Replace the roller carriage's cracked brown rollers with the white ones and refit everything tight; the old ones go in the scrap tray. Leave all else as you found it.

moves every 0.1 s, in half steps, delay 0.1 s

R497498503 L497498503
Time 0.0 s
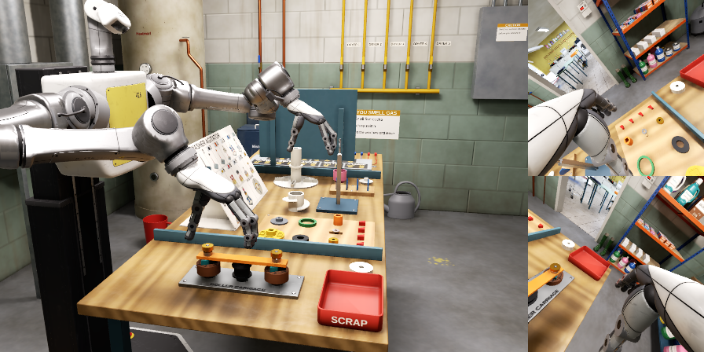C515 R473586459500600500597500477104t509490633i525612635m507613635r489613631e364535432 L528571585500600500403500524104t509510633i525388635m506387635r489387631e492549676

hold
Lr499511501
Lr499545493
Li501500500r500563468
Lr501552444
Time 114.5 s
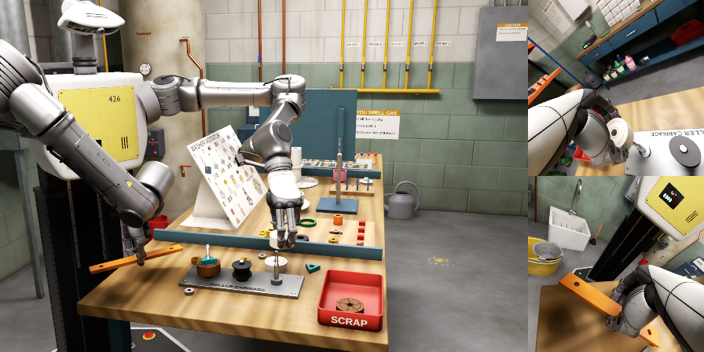C515 R418618504500600500447500585023t515531634i526569635m507570635r489547560e379510456 L503603497500600500474500597047t513481634i526418635m506417635r489453560e513533608

Rt499520494 L490524507t499479496
Rt499519494 L496526501t499479496
Rt499519494 L497526500t499479496e499512490
Rt499520494 L497530500t499479496e497518489
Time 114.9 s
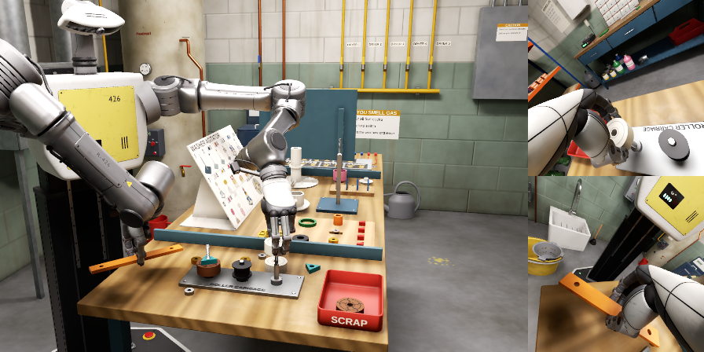C515 R418618504500600500447500585023t515531634i526569635m507570635r489547560e379510456 L500609499500600500474500597047t513481634i526418635m506417635r489453560e513537608

Rt499520494 L499534501500500500500t499479496e497526494
Rt499520494 L499538501t499479496e497528494
Rt499519494 L497542503t499479496
Rt499519494 L497538500t499479496
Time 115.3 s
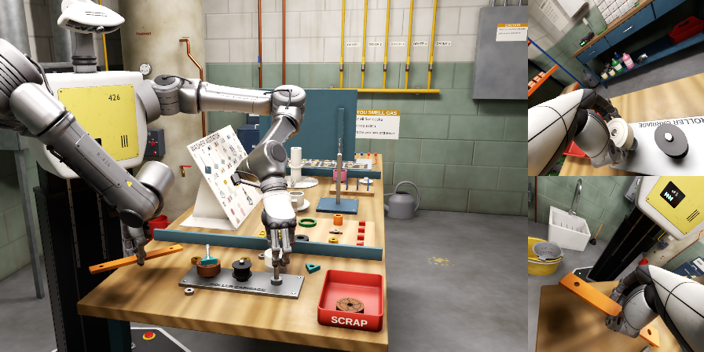C515 R418618504500600500447500585023t515531634i526569635m507570635r489547560e380510456 L500617499500600500474500597047t513481634i526418635m506417635r489453560e512542607

Rt499520494 L497536500t499479496
Rt499520494 L499528501t499479496m500511497
Rt499520494 L499520501t499479496i499509499
Rt499519494 Lt499479496
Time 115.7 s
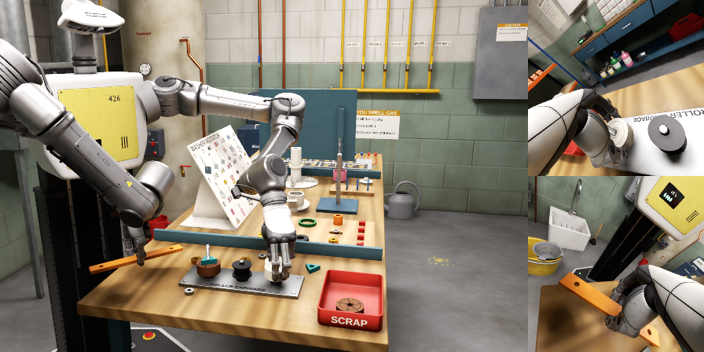C515 R418618504500600500447500585023t515531634i526569635m507570635r489547560e380510456 L500625499500600500474500597047t513481634i526418635m506417635r489453560e512547607

Rt499519494 Lt499479496
Rt499520494 L499500501t498479496
Rt499520494 Lt498479496
Rt499520494 Lt499484497i499507499m500508498
Rt499519494 Lt499495500i500502500m500503500
Rt499519494 L499500501500498500500t500501500i500499500m500499500
Rt499520494
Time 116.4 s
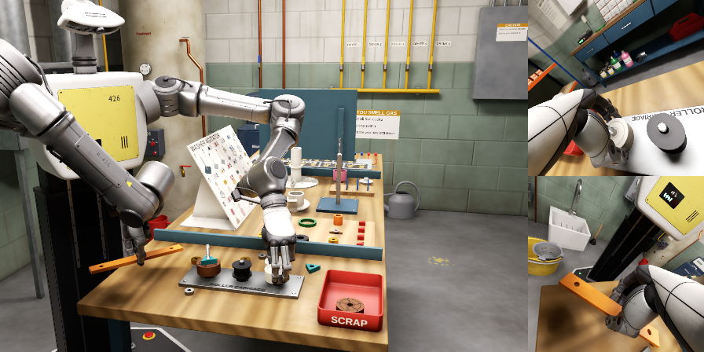C515 R418618504500600500447500585023t515531634i526569635m507570635r489547560e380510456 L500626499500600500474500597049t513482634i527418635m506417635r489453560e512548607

Rt499520494 Li500499500m500499500
Rt499519494 Lt500501500i500499500m500499500
Rt499519494 Lt500502500i500497500m500497500
Rt499519494 L497490500t499506500i499492500m500494500r500501503
Rt499520494 L497478500t499508500i499491500m500492500r500501505
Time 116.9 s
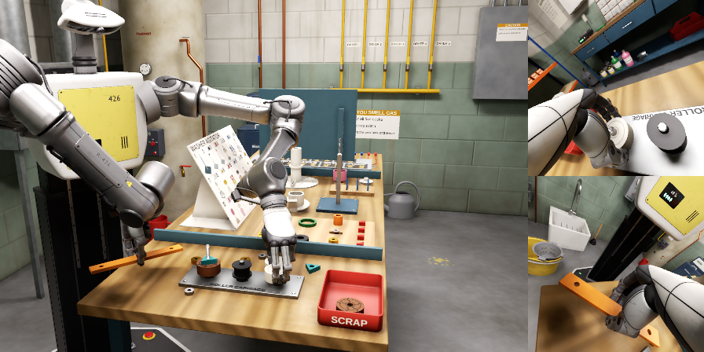C515 R418618504500600500447500585023t515531634i526569635m507570635r489547560e380510456 L500626499500600500473500596054t513485634i527415635m506413635r489453560e511549607

Rt499520494 L499460501t499506500i499494500m500495500r500501506
Rt499519494 L500448506500502500500t501496500i500503500m500503500r500502508
Rt499519494 L508448511500508500500t501492500i500508500m500508500
Rt499519494 L518458519500516500500t502489500i500511500m500511500
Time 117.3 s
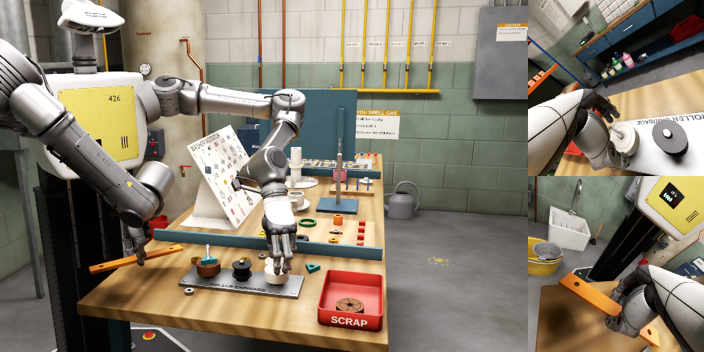C515 R418618504500600500447500585023t515531634i526569635m507570635r489547560e380510456 L501618499500600500474500597062t512488634i526410636m506410635r489456569e512544608

Rt499520494 L532476528500524500500t500496500i500501500m500501500e504450524
Rt499520494m499492497 L540492536501532499500t501490499i499504499m500504499r500500498
Rt499519494 L546500542500536500500t500501500i500503500m500503500r500500501
Rt499519494 L544504543501536501500t500501500i500501500m500501500
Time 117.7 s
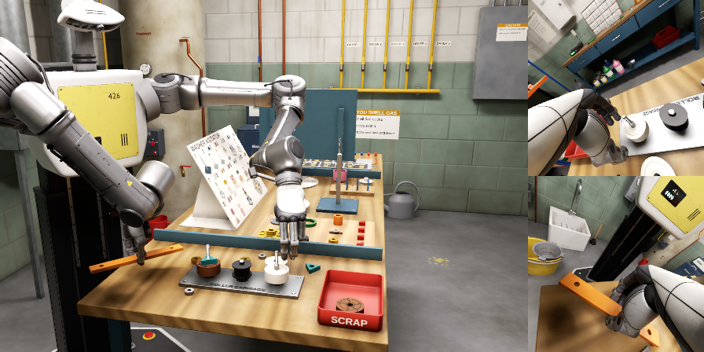C515 R418618504499600500447500585023t515531634i526569635m506570635r489547560e380509456 L508614506501600500494500600045t514478634i525417635m506417635r489456570e513534613

Rt499519494 L546500542500536500500t500494500i500504500m500503500r500501500
Rt499519494 L546500542501536499500t500499500i500501500m500501500r500501500
Rt499519494 L543500539501534499500t500496500i500503500m500503500
Rt499519494 L536502535500532500500t500503500i500499500m501500500r500500501
